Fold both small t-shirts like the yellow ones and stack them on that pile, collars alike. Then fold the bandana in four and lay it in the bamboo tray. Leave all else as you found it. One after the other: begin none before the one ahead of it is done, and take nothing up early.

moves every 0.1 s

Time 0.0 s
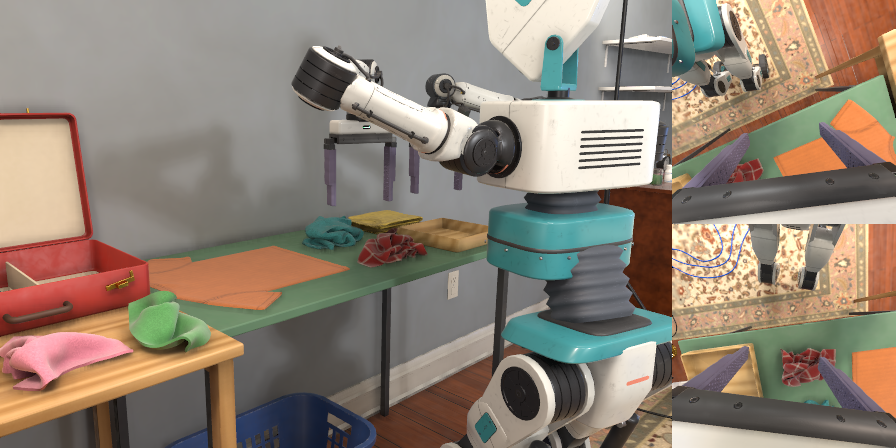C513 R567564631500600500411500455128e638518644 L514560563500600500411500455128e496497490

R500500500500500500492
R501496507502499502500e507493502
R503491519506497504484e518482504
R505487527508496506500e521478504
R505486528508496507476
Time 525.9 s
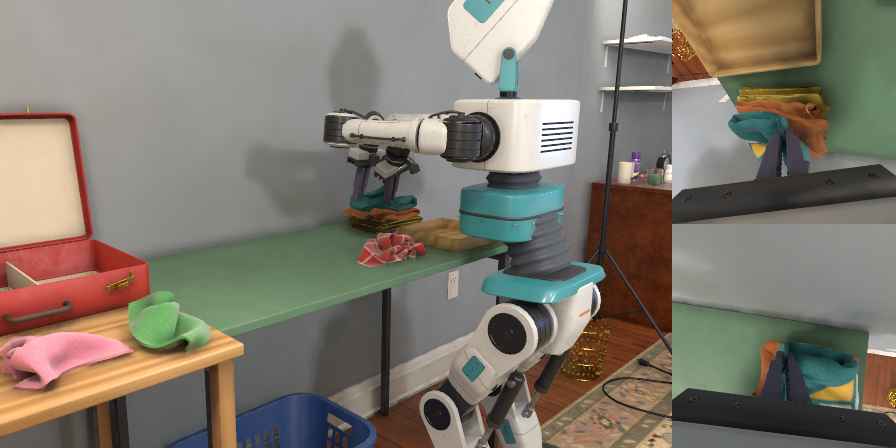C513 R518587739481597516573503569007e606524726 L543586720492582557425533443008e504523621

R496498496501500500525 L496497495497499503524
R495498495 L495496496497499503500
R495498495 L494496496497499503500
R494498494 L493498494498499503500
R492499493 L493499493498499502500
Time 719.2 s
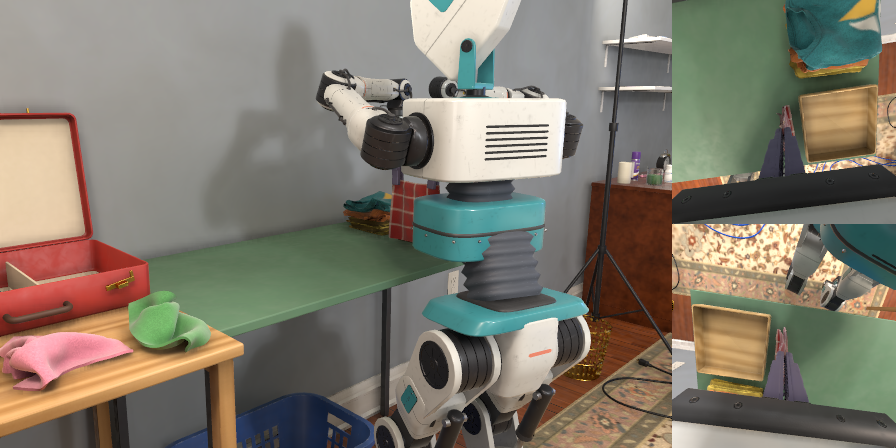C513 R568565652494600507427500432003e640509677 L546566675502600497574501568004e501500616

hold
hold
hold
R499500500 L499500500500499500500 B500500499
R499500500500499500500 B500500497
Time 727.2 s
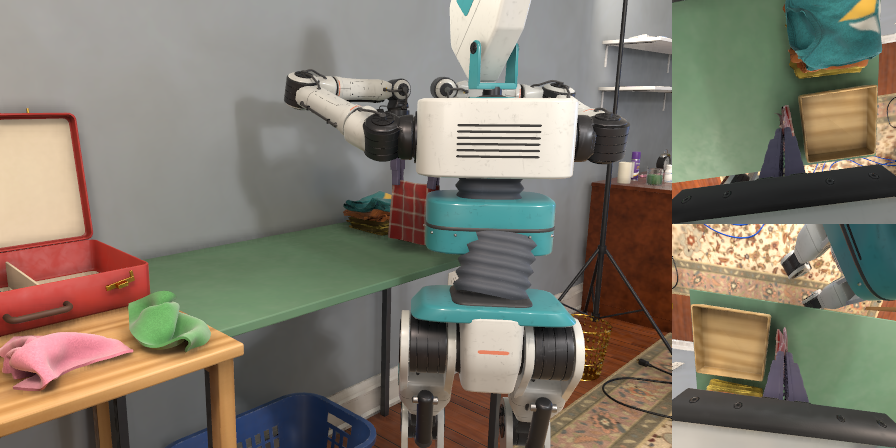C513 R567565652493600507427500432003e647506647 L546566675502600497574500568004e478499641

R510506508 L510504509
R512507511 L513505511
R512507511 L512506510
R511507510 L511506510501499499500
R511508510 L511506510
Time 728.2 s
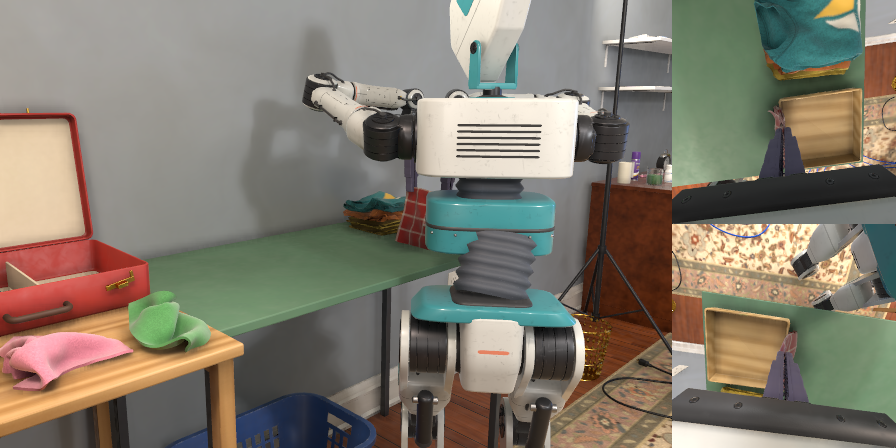C513 R579573662493600507427499432003e658512648 L557572685503600497573500568004e491500651

R511509509 L510509510
R510509509 L510509509
R509509509 L510510509
R510509509 L510509509
R510509509 L509509509
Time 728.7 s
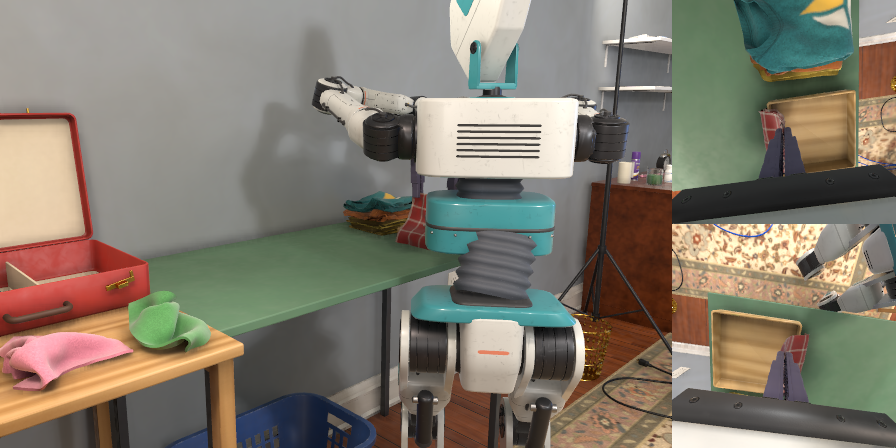C513 R585578667493600506427500432003e663515647 L563578691503600497573500568004e497503655

R509509509 L509509508
R509509509 L509509508
R509510508 L509510508
R509510508 L509510509
R508510508 L509509509
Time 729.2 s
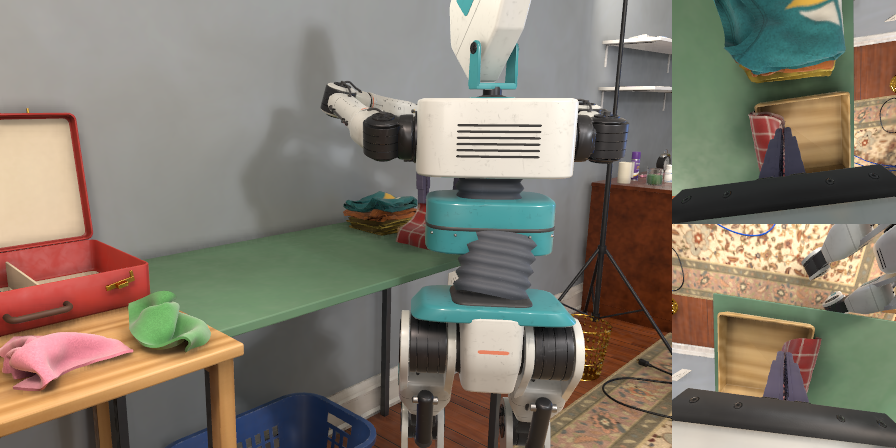C513 R590584672493600507427500432003e667518647 L568583695503600497573500568004e503506658

R508509508 L508509508
R508509508 L508509508
R509509508 L509510508
R509510508 L509510508
R508510507 L509509508
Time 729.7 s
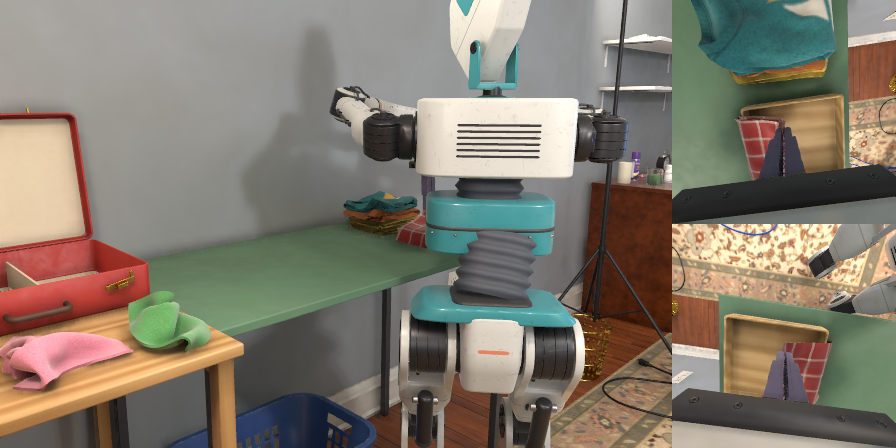C513 R594588676493600507427500432003e670521646 L573588699503600497573500568004e509509661

R508509507 L508509507
R508509508 L508509507
R508509508 L508509508
R508509508 L508510508
R509509508 L508509508
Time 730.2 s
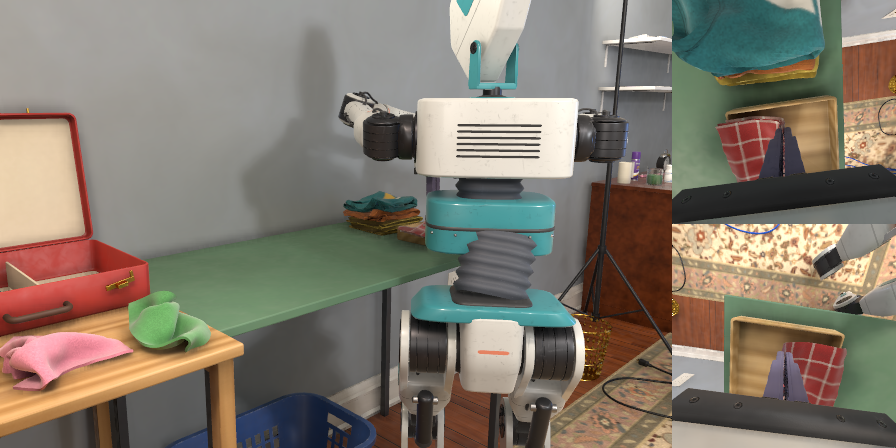C513 R599594681493600506427500432003e672524646 L577594704503600497573500568004e515513663

R509509508 L509509508
R508509507 L509509508
R508509507 L508509508
R508509508 L508509508500500500500
R508509508 L508509508
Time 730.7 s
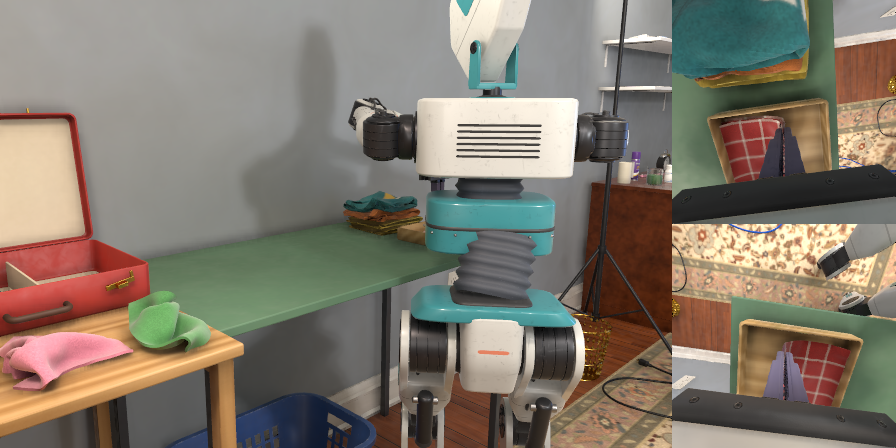C513 R604599685493600506427500432003e674527645 L582599708503600497573500568004e523517664

R508508508500500501500 L508508508500500501500
R508508508499500501500 L508508508
R509509508499500501500 L509508508499500501500
R509509507 L509509508
R508508508500500501500 L509509507500500501500
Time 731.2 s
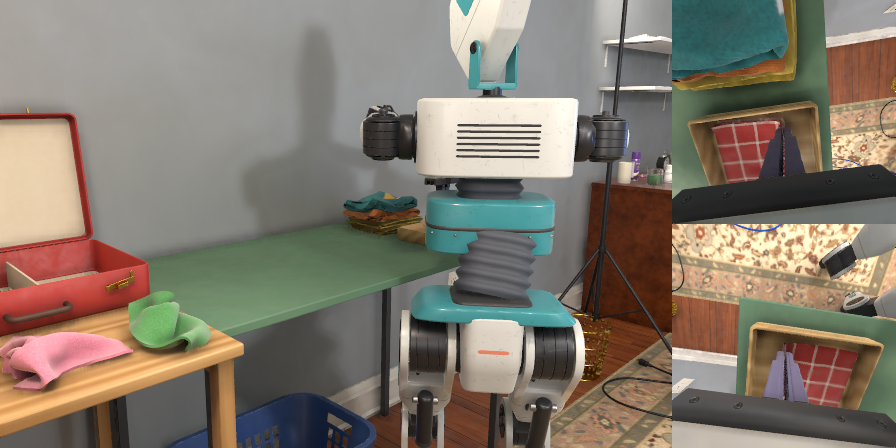C513 R608604689492600505427498432003e676530644 L587603712501600495573503568004e532522665

R507507507499500501500 L508507507500500501500
R505505504 L504505505
hold
L500500500
hold
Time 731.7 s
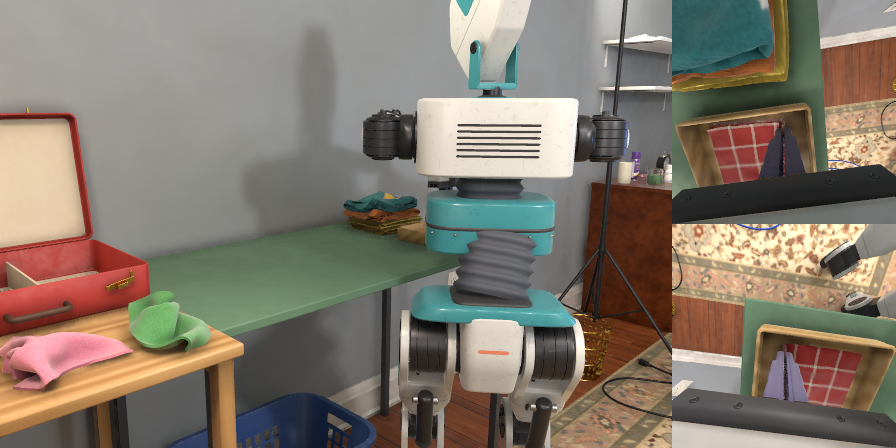C513 R610606691491599504427496432003e677531644 L589605714500600495573503568004e538524664

R500500500500500500514 L500500500500500500514
R500500501500500500505 L501500500500500500505
R501500501501500499510 L501500501500500499509
R501500501 L502500501
R501500501501499499500 L502500501501500499506
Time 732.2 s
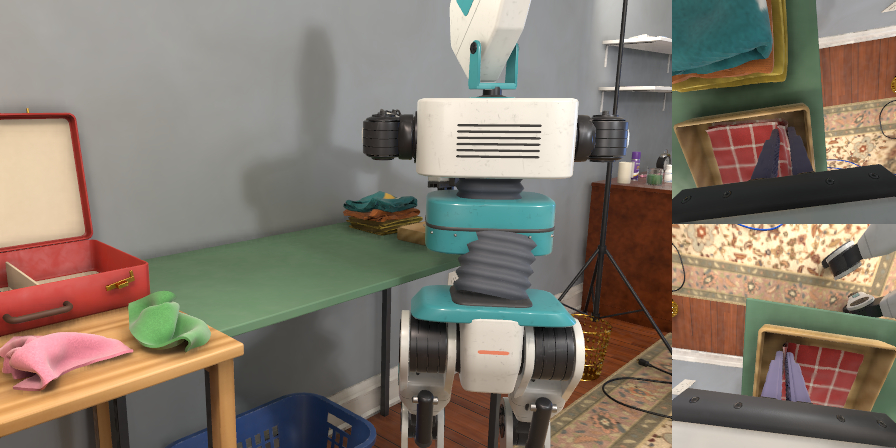C513 R611606692492600506427498432006e677531644 L589605715501600495573502568008e538524664

R502500502501500499508 L502501501
R502500502501500500504 L501500502501500500507
R502501502 L502500502
R502501501500500499500 L502500502500500499500
R502500502 L502501502500500499500
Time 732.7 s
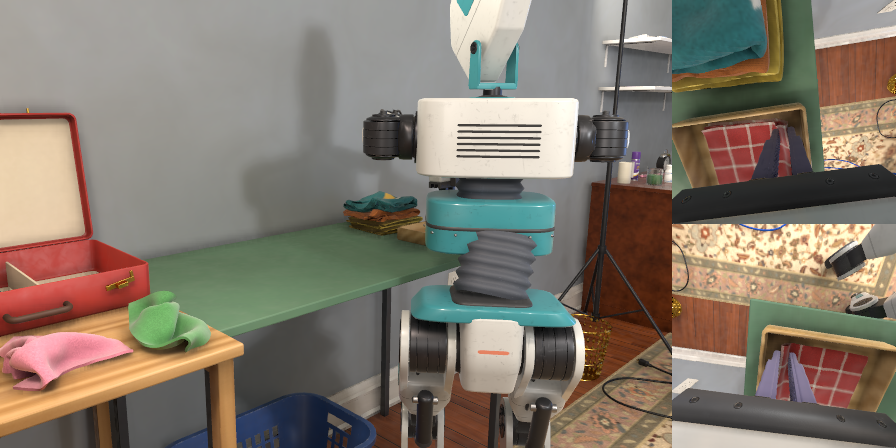C513 R612606693493600507427500432016e677531644 L590606716503600496573501568016e538524664

R501500502 L501501502
hold
hold
R500500500501500500500 L500500500
hold
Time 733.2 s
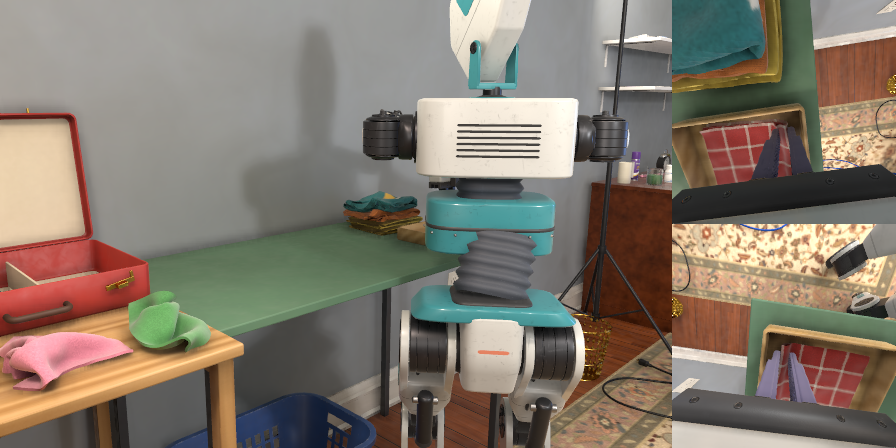C513 R612606693493600507427500432016e677531644 L591606716503600496573501568016e539525664

hold
hold
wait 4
R501494500 L500494500
R501488500 L500488501501500499500
R500485500499500500500 L500484501
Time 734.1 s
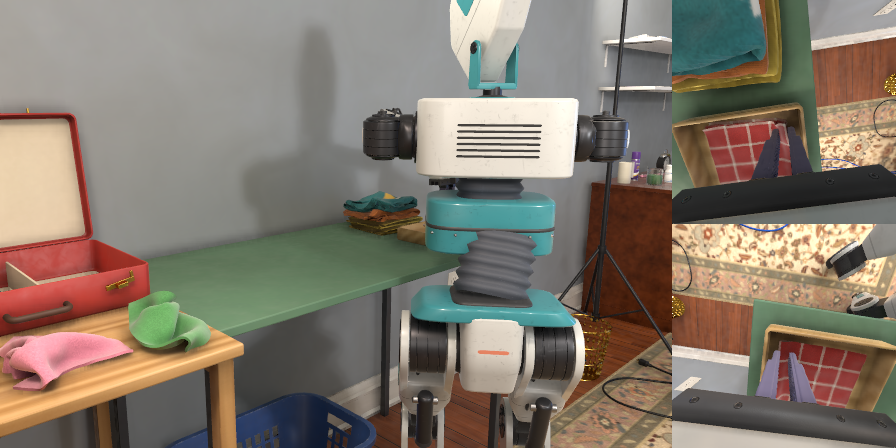C513 R612603693493600507427500432016e677529644 L591602716503600497573499568016e538523664

R500485500499500500504 L500485500500500500504
R500485500 L500485499500500500500
R499485498501500499507 L499485498501500499507
R497484497 L497484498
R496484497501500499503 L496485497501500499503
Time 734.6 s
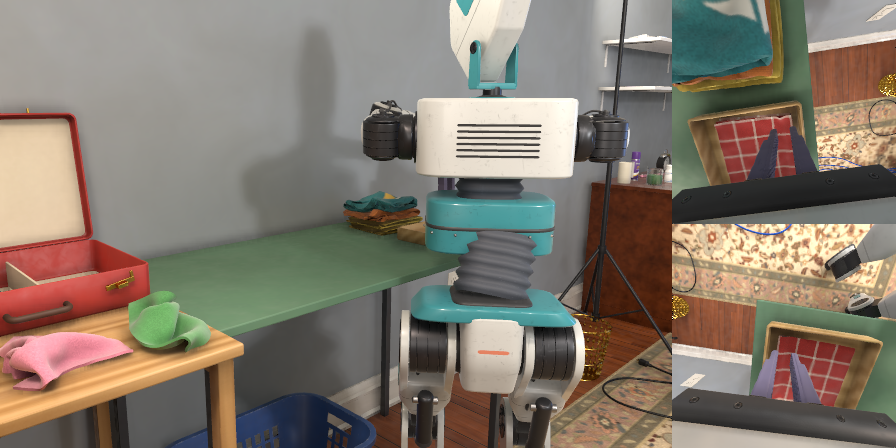C513 R612594692494600508427501432026e677525644 L590594715504600498573498568026e534518664

R496485496501500499500 L497485496501500498500
R495486496501500498505 L496485496501500498505
R495487496 L495486496
R495487496500500499505 L495487496500500500505
R495487495501500500500 L495488495
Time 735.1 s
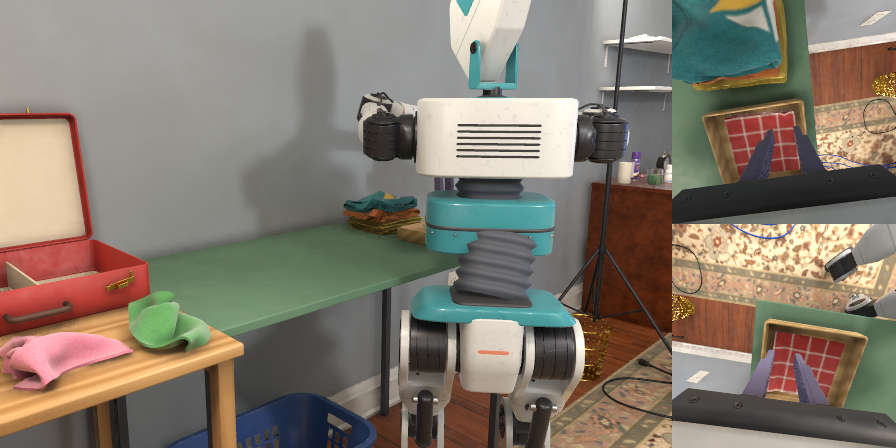C513 R609587690497599510427504432036e675521644 L588586713506600500573495568036e527513664

R495488494501500500505 L495488494500500499505e489488497
R495488494 L494488494501500499500
R494488494500500499505 L494488494501500499505
R494489494 L494489494
R494490494501500499504 L494490493500500500504
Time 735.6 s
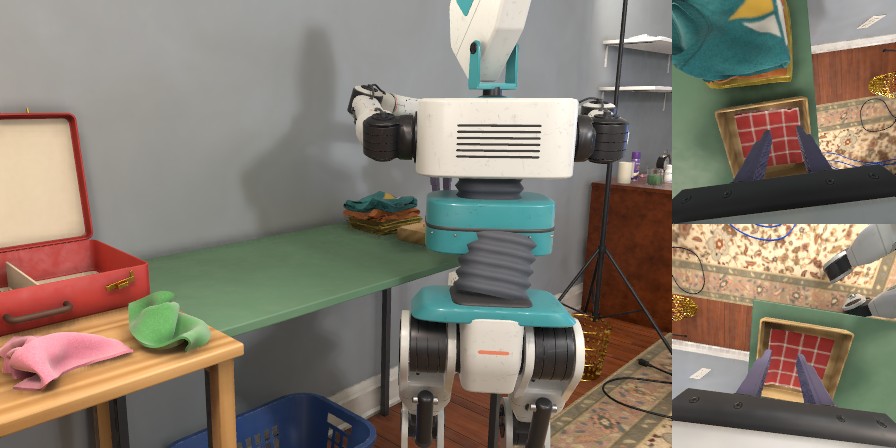C513 R606581687497599510427505432046e674517644 L585580710508600501573493568046e521507662

R493490493 L494490493500500500500
R493491493 L494491493
R496495495 L495495496500500499500
hold
L500500500
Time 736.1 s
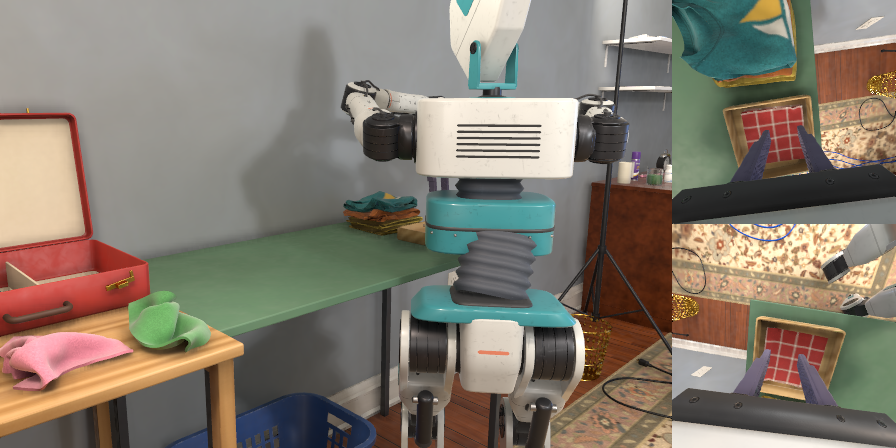C513 R604577684498599511427506432050e673515645 L582577708509600502573492568050e516505661

hold
R500499500500501499508 L499498498500500501508
R502492496500502500500 L493492491500501501500
R504485491501504501516 L487486483501503501516
R505483489501505501500 L485484478501503501500
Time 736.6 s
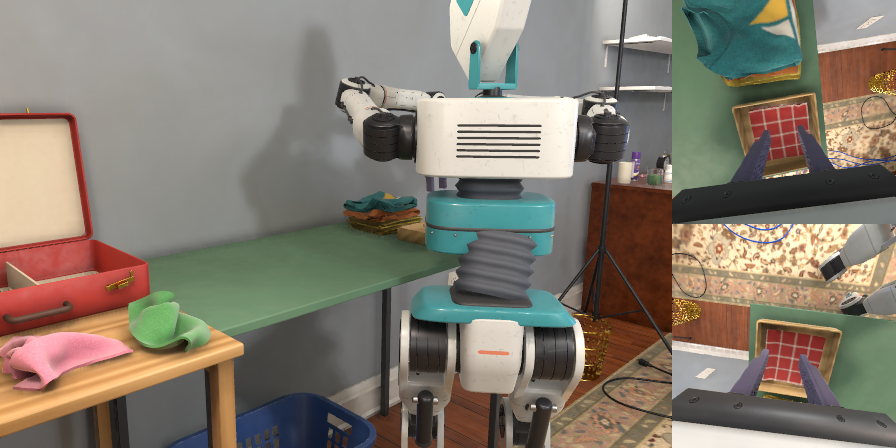C513 R605573682498599512424507435065e674513644 L579573702508600503575492566060e512502660

R505484489500504501519 L485484477500503502524
R505484490500504501500e507489495 L485485478500504502500
R505485489500505500508e508488494 L486485478500504501508
R506486488500505500500 L485486477500504501500
R506487489500505501508 L485487476500503502508
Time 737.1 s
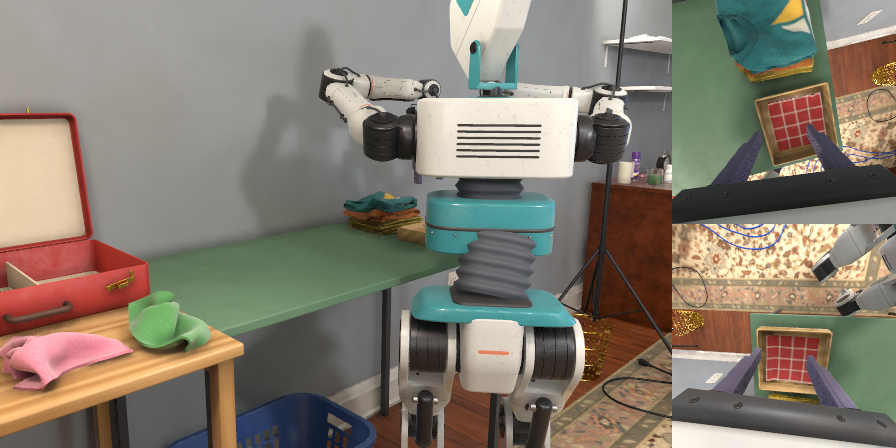C513 R608565676498599513419506442090e679508641 L570565690505600504579493560089e501497654

R507487489500505501500 L486488476500503502500
R507488489500504501506 L487489476499504502507
R507490488500504501500 L487490476499504502500
R508490488499506500506 L487490476499504502506
R508490489499506500500 L487490475500505502500
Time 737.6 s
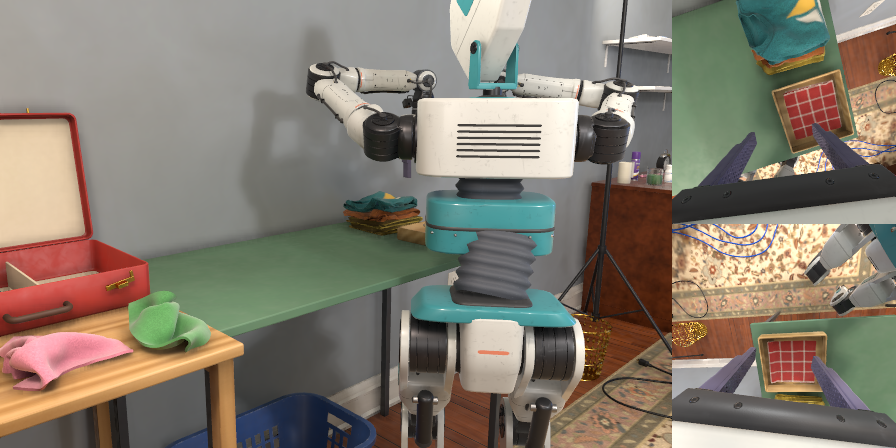C513 R611559670497599514414505450102e684505638 L564559678503600504583496555103e492494648

R508491488499505500507 L487491475500505502506
R508492488499505500500 L488492474499504502500
R508492488500506500506 L488492474499504502507
R509492488500506501500 L488492474499505502500
R509492487499506501506 L489492473499505502506e490494488
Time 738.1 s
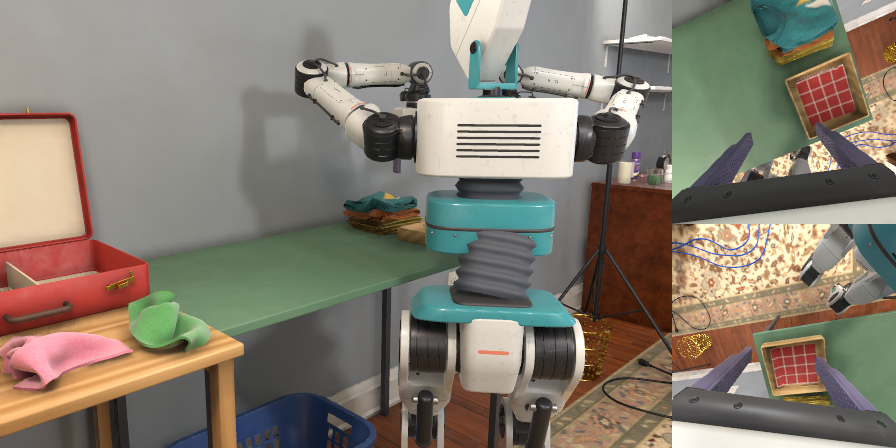C513 R616554663498599514409504459115e688502634 L557555664500600504588498547116e485492642

R510493487499506500500 L489493473500504502500
R510494487499505500507 L489494473500504502506
R510495487499505500500 L490495472499505502500
R510496489499505500500 L491495474499504502500
R506498493 L494497484
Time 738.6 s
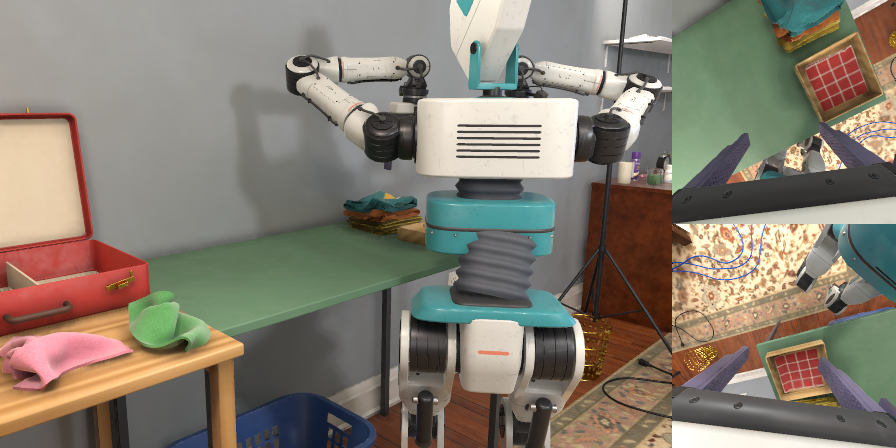C513 R622551656499599512405502469128e693501630 L551551648496600504592502540128e479490636

R501499497500501500500 L498499495499501501500
R500500500
hold
hold
hold
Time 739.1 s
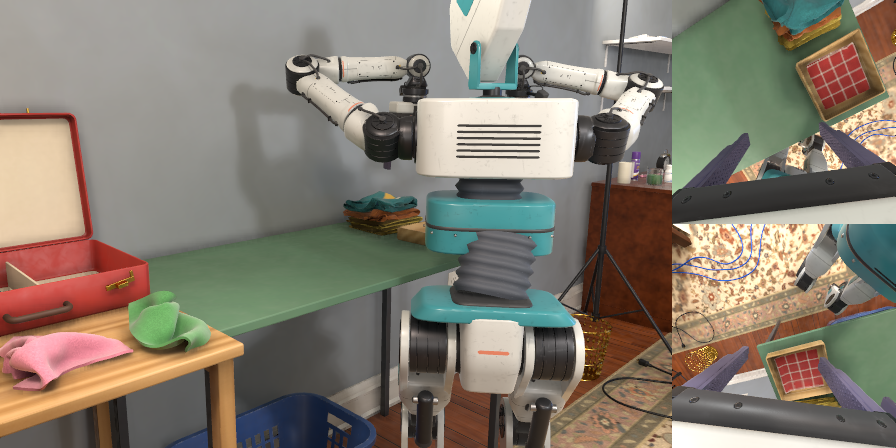C513 R622551656499599512405503470128e694501629 L551551648496600504592503539128e479490636

hold
hold
hold
hold
hold
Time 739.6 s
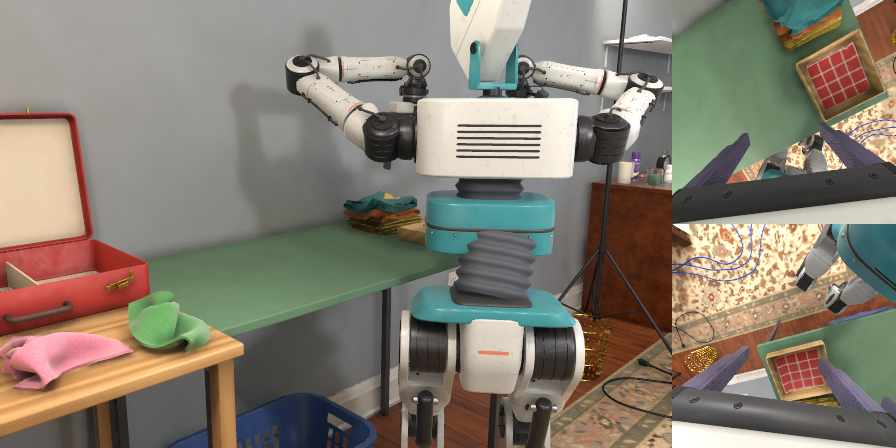C513 R622551656499599512405503470128e694501629 L551551648496600504592503539128e479490636

done
